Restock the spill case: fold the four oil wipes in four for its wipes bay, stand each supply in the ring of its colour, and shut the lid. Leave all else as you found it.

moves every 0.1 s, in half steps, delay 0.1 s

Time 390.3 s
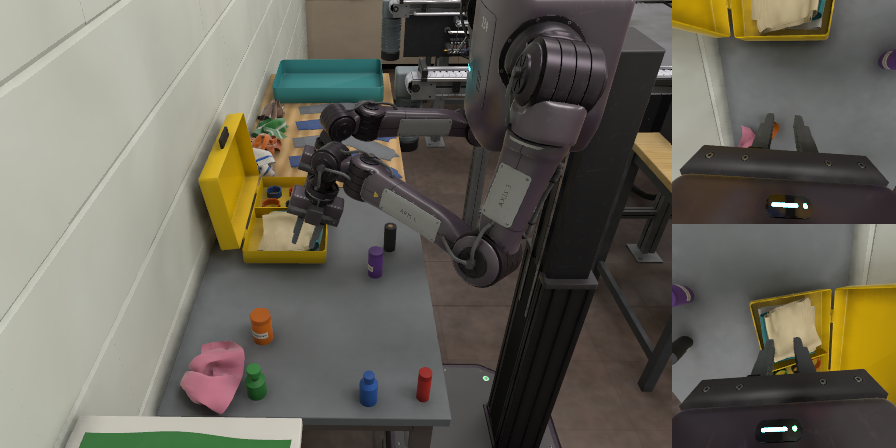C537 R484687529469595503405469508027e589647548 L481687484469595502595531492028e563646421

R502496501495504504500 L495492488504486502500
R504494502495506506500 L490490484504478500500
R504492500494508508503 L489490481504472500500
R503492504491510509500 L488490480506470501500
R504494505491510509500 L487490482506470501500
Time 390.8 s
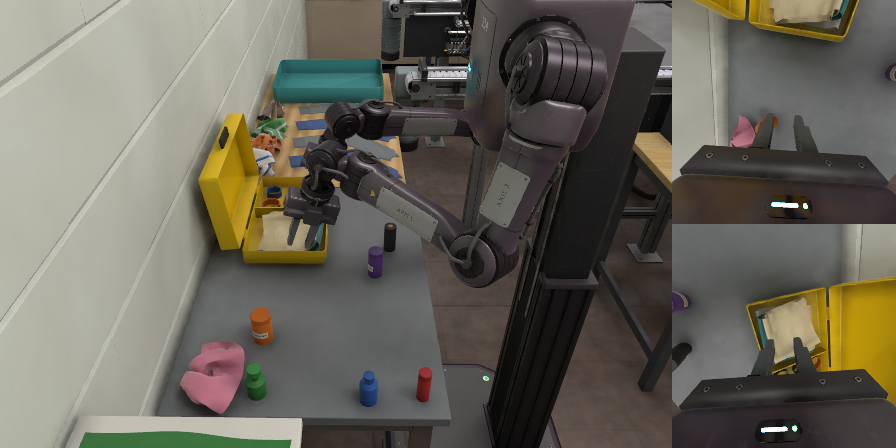C537 R485686529465594500407465514027e592647548 L478686481469595500595531508028e561646421

R505494503493510510500 L487488482506472501500
R504492505493510510500 L485490481506472501500
R503492504491508509500 L485492481506470501500
R504492502491508509500 L485492481506470501500
R505492503493510510500 L485492481506472501500
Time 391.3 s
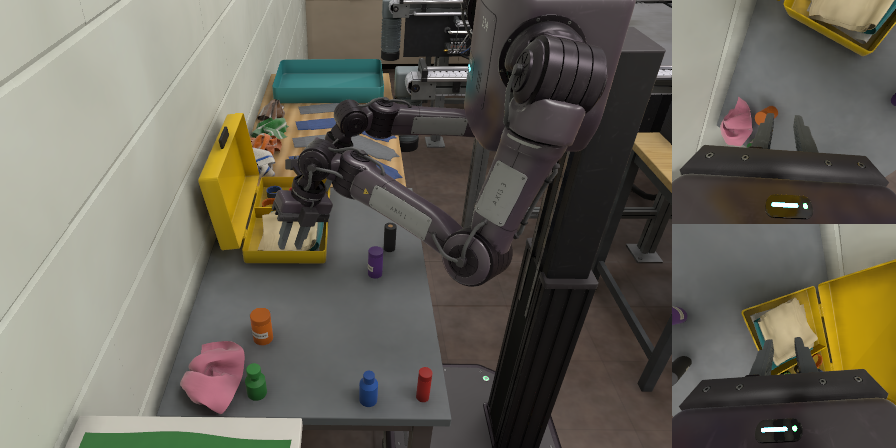C537 R485684531456590496413458526030e598646544 L473683476468595497587530539028e558645421

R507494504493510510500 L485492481506472501500
R505494503492508512500 L484492483506470501500
R505492503493508510500 L482494482506470501500
R505492503491510509500 L481494484506472501500
R505492503491510509500 L483496485506472501500
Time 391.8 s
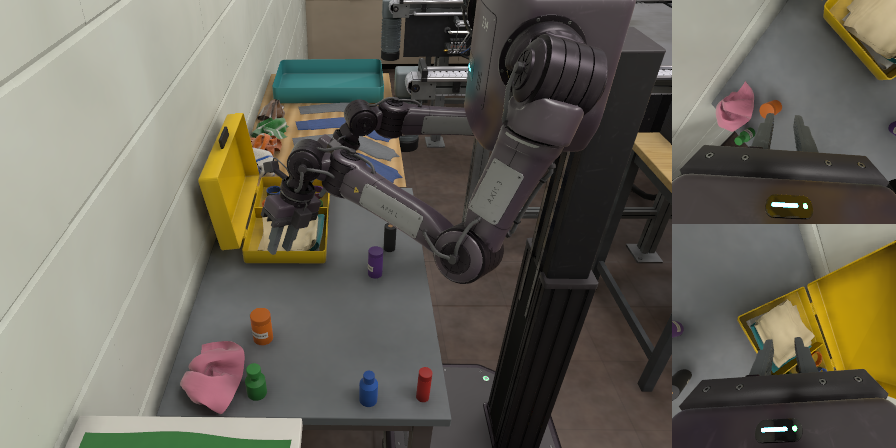C537 R486683532448585494419453536030e605644542 L469682471469595494574528562028e555644421

R506494501493510510500 L484496483504470500500
R506492501493508510500 L482496482504470500500
R506492501489508508500 L481498484505472503500
R506492501487508507500 L480498486507472504500
R507494499486506506500 L481498484507470504500
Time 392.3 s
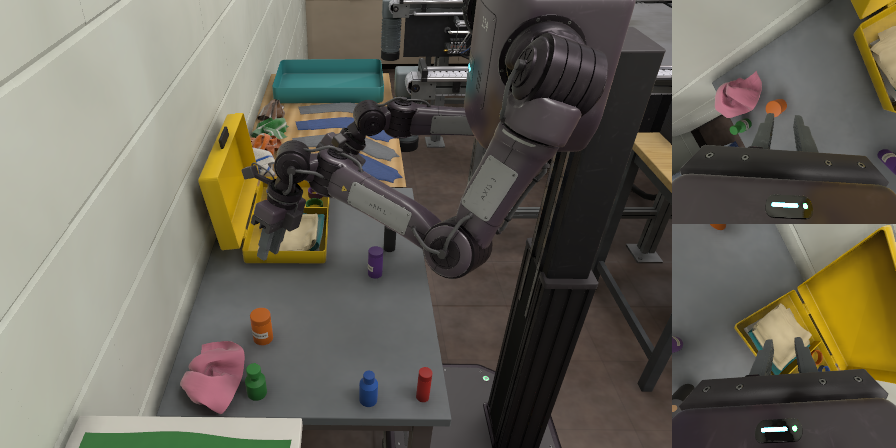C537 R487681533440579491428451548030e610643537 L463681467470595491551524582028e550642423

R507492499481506506500e496496451 L480498483506470505500
R508492497478506504500e491498469 L479498485506472505500
R510494498479504502500e491502491 L478500486504472505500
R509494500480504503500e492504503 L478500486504472505500
R509492500478504504500e493504501 L478500486506472505500
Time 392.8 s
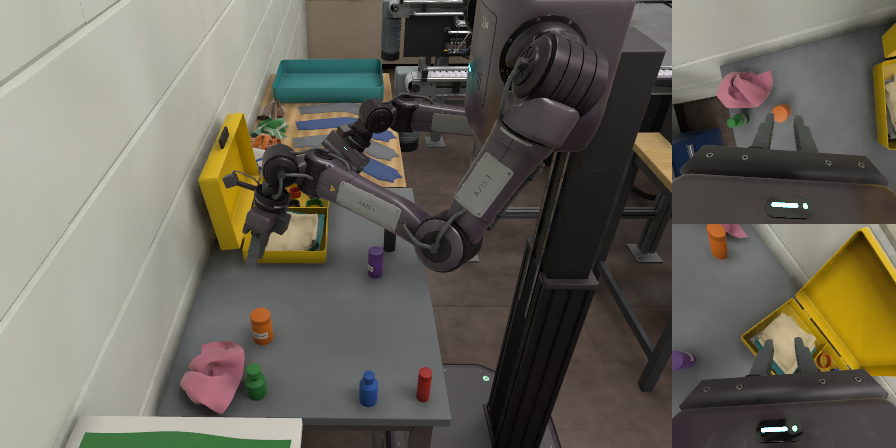C537 R489679532436574480433458560030e611641528 L456681462469594487525521595028e547641425

R510492498478504504500e495504511 L479502485506472505500
R510492498479504502500e500504522 L476502485506472505500
R512492499479504502500e500502518 L476502485506470505500
R510492498479504502500 L478502486506470505500
R510494498480504503500 L476504485505472507500
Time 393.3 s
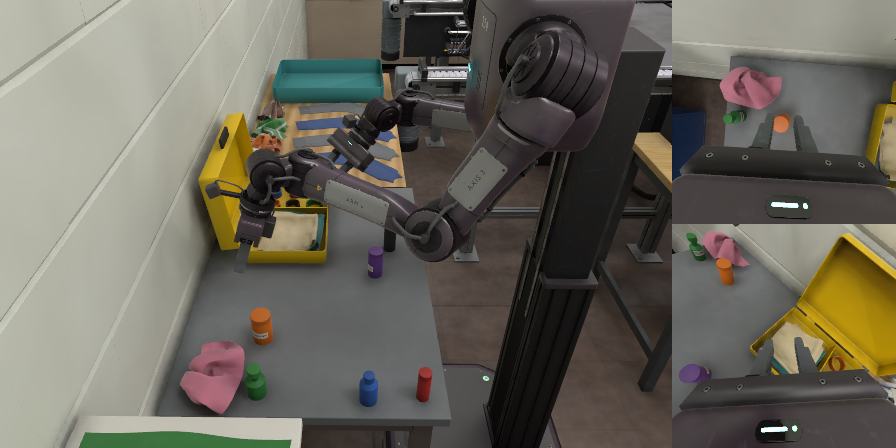C537 R491677532432566468437469571030e611642530 L449682459469594485496515599028e543639430

R510492498479506505500 L473504486505472507500
R511490497479506505500 L474504485506472505500
R513490497480504503500 L473504486506472505500
R512492499479504502500 L473506486504470505500
R510492498478504504500 L472504488506470505500
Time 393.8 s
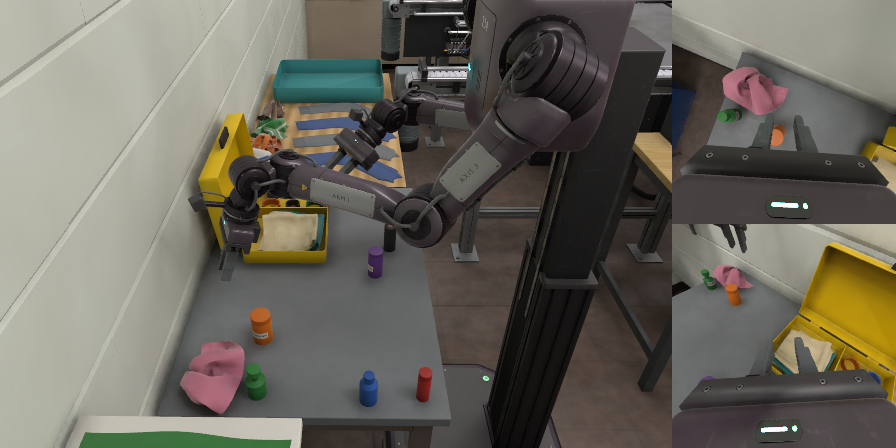C537 R494675532428557459441482579030e612641530 L441684455469593481469509595028e539636436

R512492499479504505500 L472506488506472505500
R513492497480504503500 L475508487506472505500
R511492497480504503500 L477506488506474505500
R510492498483504503500 L479506489504478505500
R507494499487502503500 L484504492503484504500
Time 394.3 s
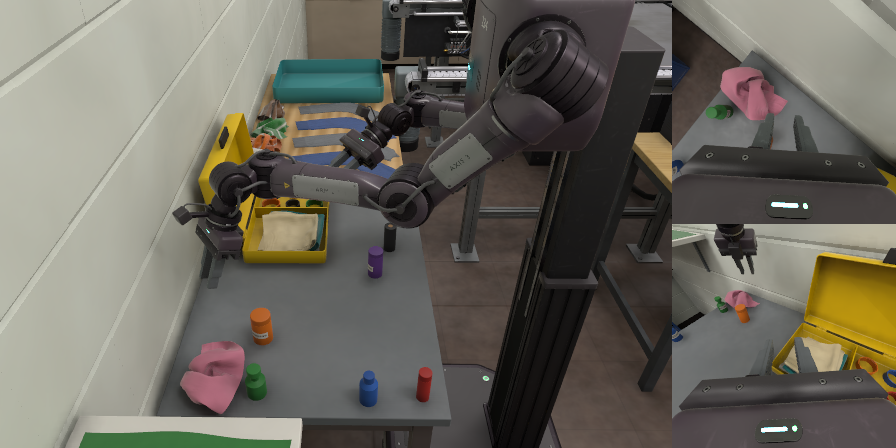C537 R496673532425545452445496584030e614640529 L433687452470593478445502583028e532630443

R505496498492502503500e504500506 L491502495503490504500
hold
hold
L502496496500500500500
L502498496
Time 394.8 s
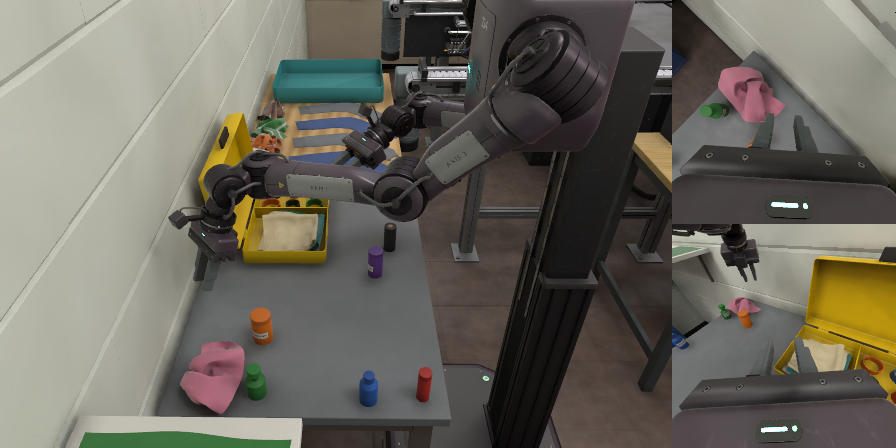C537 R497673532423542451446500584030e615640529 L431687451470593477439500579028e530628445

hold
hold
hold
L504498497
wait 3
R503502499 L504502497
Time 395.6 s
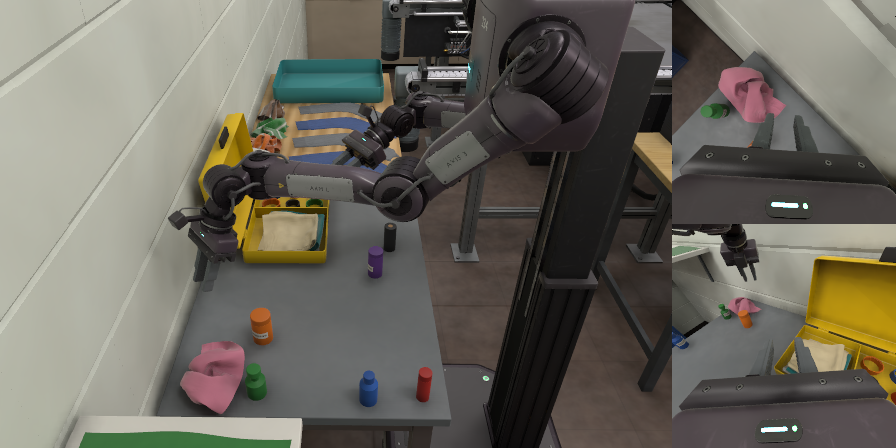C537 R497673532424542451446500584030e615640529 L431687451470593477439500579028e530628445

R503514499e498518504 L504514497e496510507
R504530497e498536504 L503530499e495528506
R501542498e496546503 L503542499e496538503
R501550498e495544502 L501550498e496538503
R501548498e496542500 L503548499e496538503
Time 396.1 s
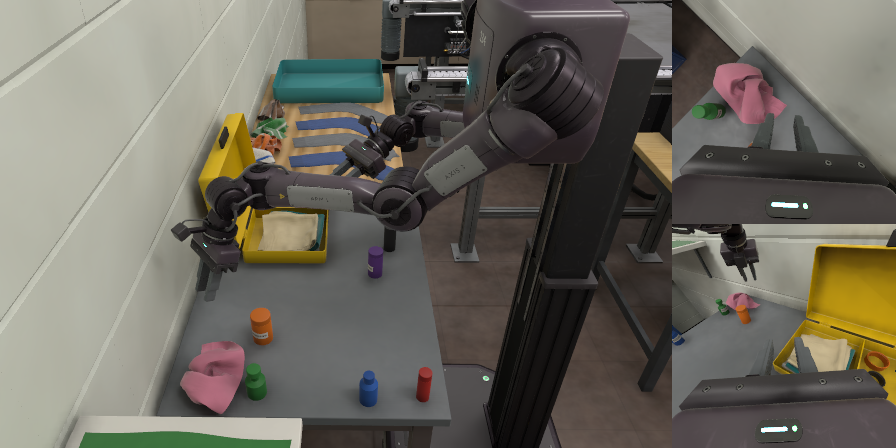C537 R497681532424542451446500584030e615646530 L431695451470593477439500579028e530633445

R503542499e497542501 L503540499e497538501
R503536499e496542503 L503536499e497538501
R503538499e496542503 L504538497e496538500
R503534499e497542501 L503534499e496536500
R501524498e497542501 L503524499e496536498
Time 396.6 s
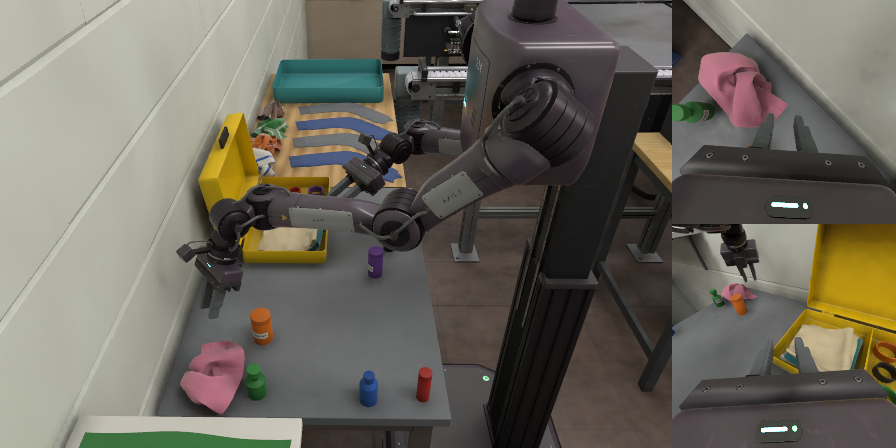C537 R497693532424542451446500584030e615657530 L431708451470593477439500579028e530645446

R501510498e497524501 L501510498e496520498
hold
hold
hold
hold
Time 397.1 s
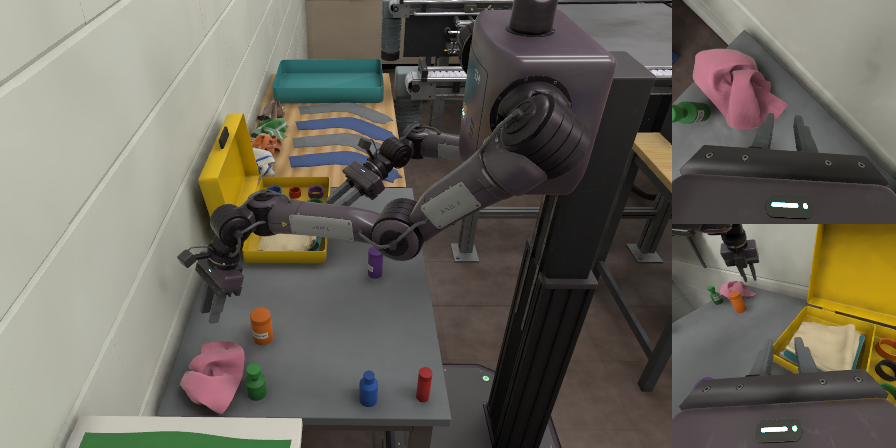C537 R497695532423542451446500584030e615662530 L431710451470593477439500579028e530650445

L498506495
L494514490500498500500
L491520487
L489526486501498498500
L489530486
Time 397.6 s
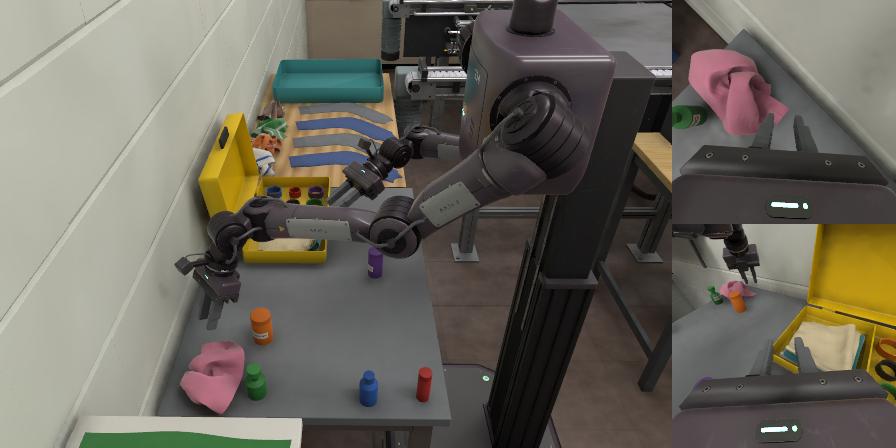C537 R497695532424542451446500584030e615662530 L429714449471593477438500579028e529649445

L490530488
L494530490502498501500
L496530491
L496530494500500500500
L498526495
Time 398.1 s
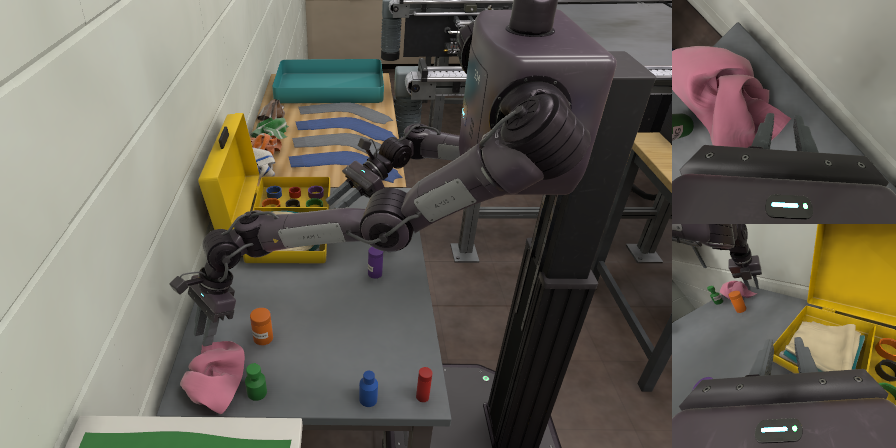C537 R497695532424542451446500584030e615662530 L426723446472593477437500578028e524644445

L500518496
L502512496
hold
hold
hold
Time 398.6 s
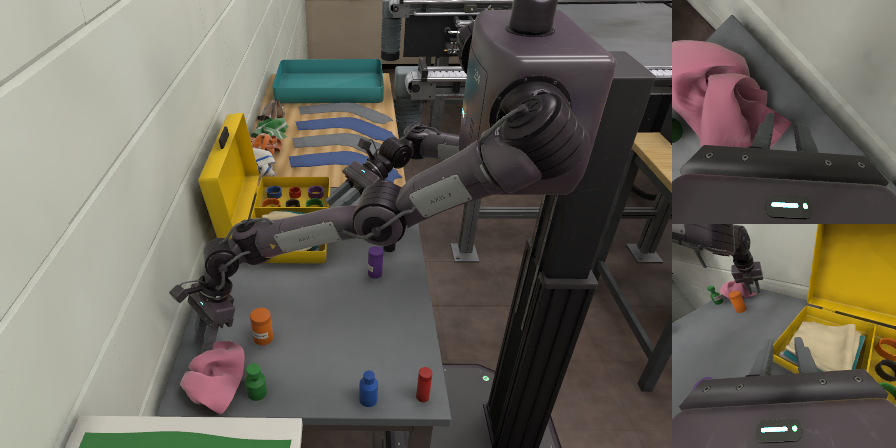C537 R497695532424542451446500584030e615662530 L426727446472593477437500578028e521641445

hold
hold
hold
L505496498
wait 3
L504498497
L502502496
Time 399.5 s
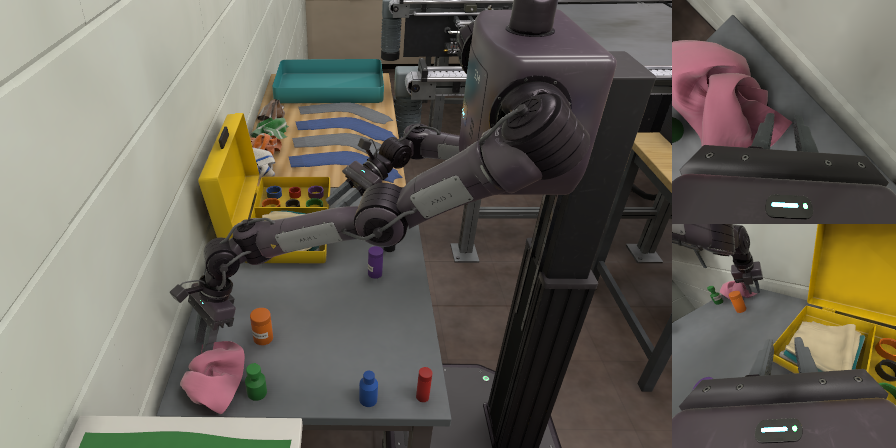C537 R497695532424542451446500584030e615662530 L426727446472593477437500578028e522641445

L502504496
L501504498
L502502496502500501496
L502502496
L502506496500500500500
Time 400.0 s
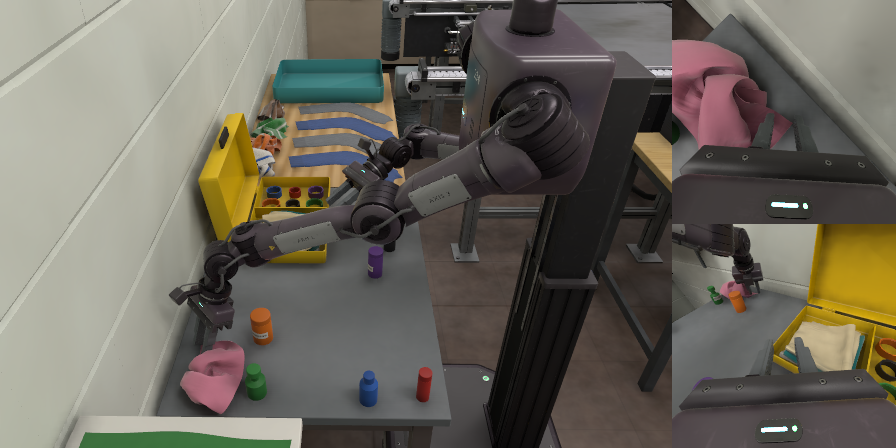C537 R497695532424542451446500584030e615662530 L425728446472593478437500578028e520640445

hold
R501500498 L505506496
hold
L505506498500500500492
hold
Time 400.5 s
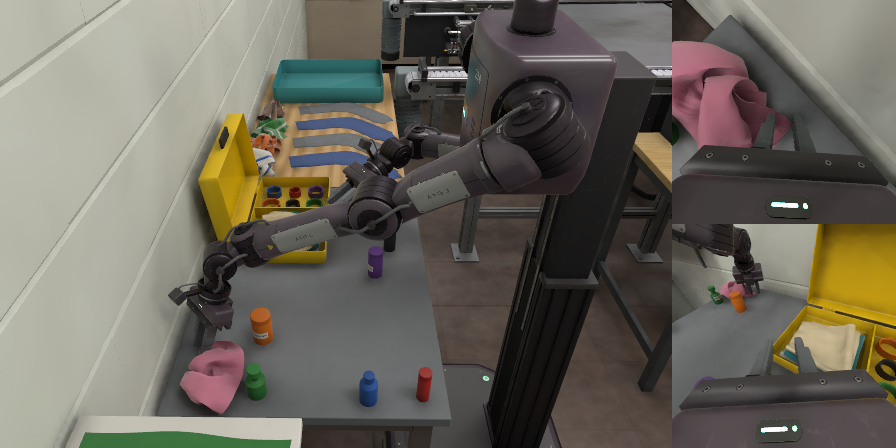C537 R497695532423542451446500584030e615662530 L425729445472593477437500578018e518637444

hold
hold
L505504498503500499494
hold
hold
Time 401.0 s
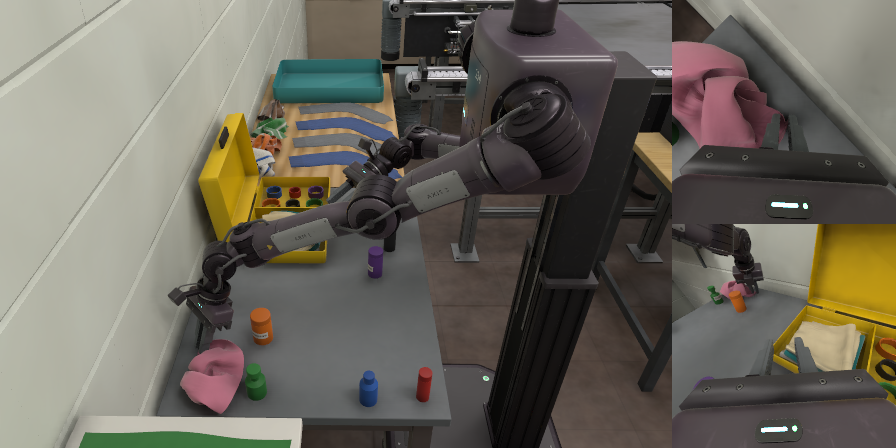C537 R497695532424542451446500584030e615662530 L425729445472593477437500578011e518637444

hold
L507506499500500500496
hold
hold
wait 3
L508504497
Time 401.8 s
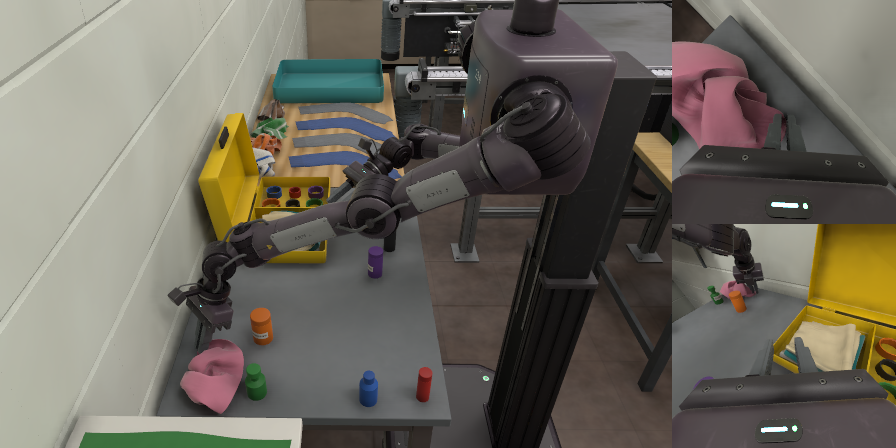C537 R497695532423542451446500584030e615662530 L425728445472593477437500578007e518637444

hold
L507506499
hold
hold
hold
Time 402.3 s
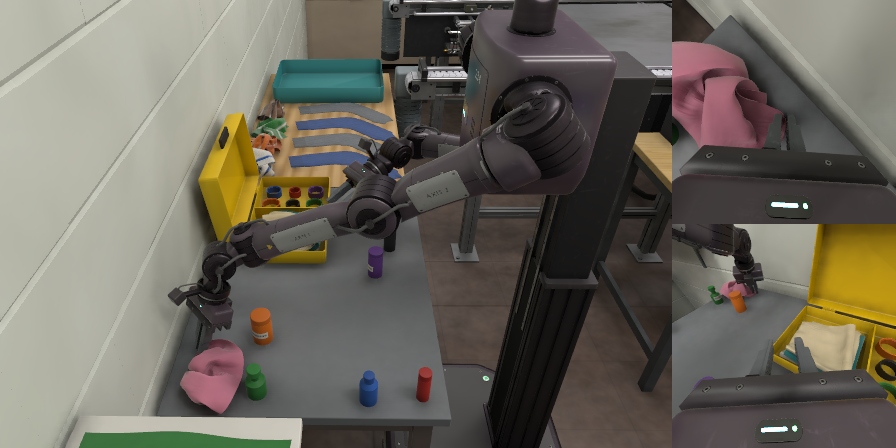C537 R497695532423542451446500584030e615662530 L425728445472593477437500578007e518637444

L507504499
hold
hold
L507506499
hold
hold
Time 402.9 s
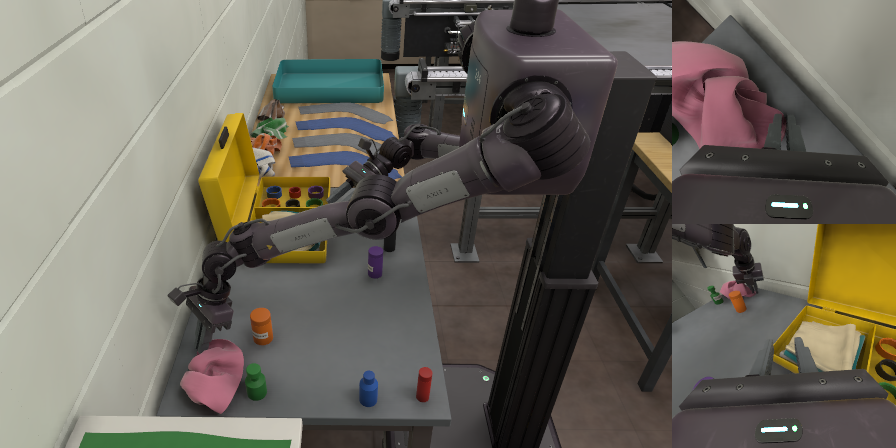C537 R497695532423542451446500584030e615662530 L425728445472593477437500578007e518637444

hold
L507504499
hold
hold
L507506499
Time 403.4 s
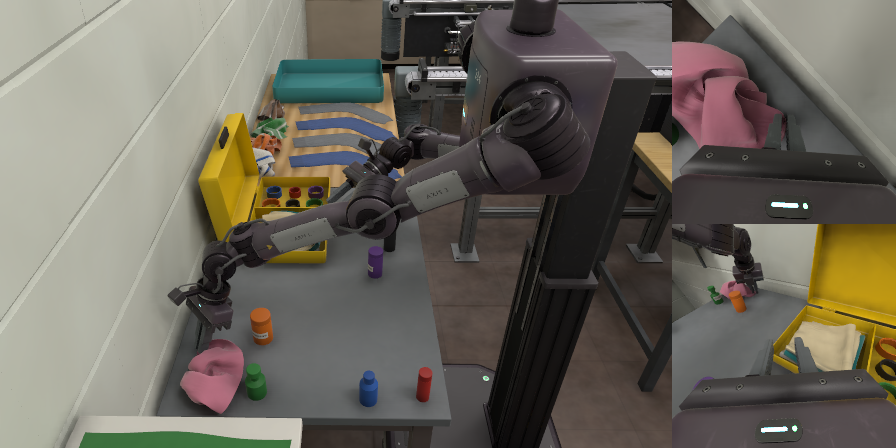C537 R497695532424542451446500584030e615662530 L425728445472593477437500578007e518637444

hold
hold
L507504499
hold
L507506499
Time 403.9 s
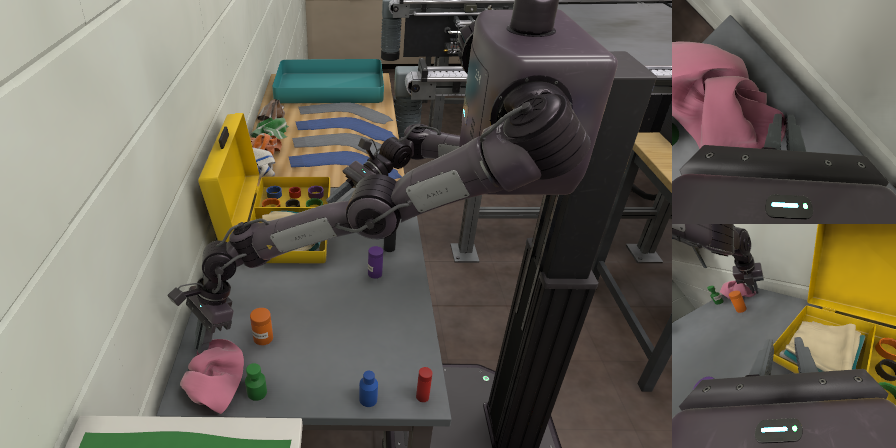C537 R497695532423542451446500584030e615662530 L425728445472593477437500578007e518637444

hold
hold
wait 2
L507504499
hold
hold
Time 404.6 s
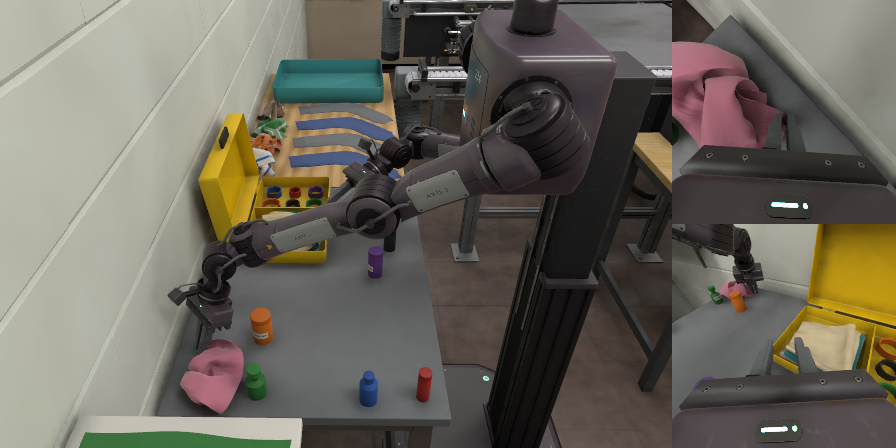C537 R497695532423542451446500584030e615662530 L425728445472593477437500578007e518637444

L507506499
hold
hold
L507504499
hold
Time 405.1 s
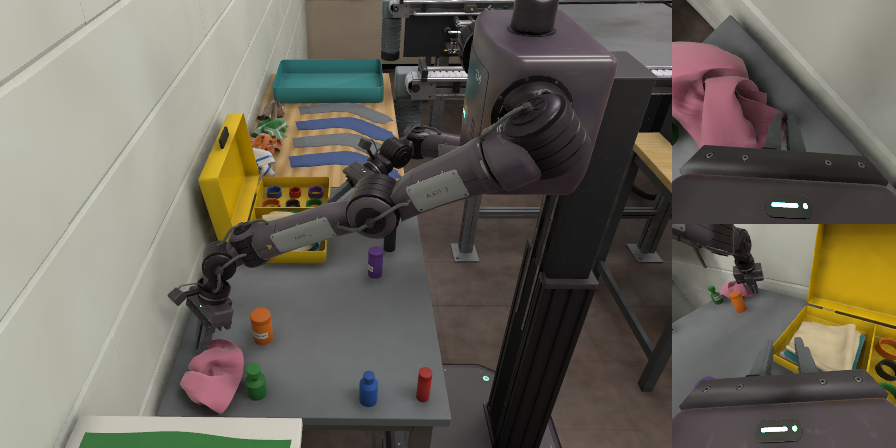C537 R497695532423542451446500584030e615662530 L425728445472593477437500578007e518636444

hold
L507506499
hold
L508504497
hold
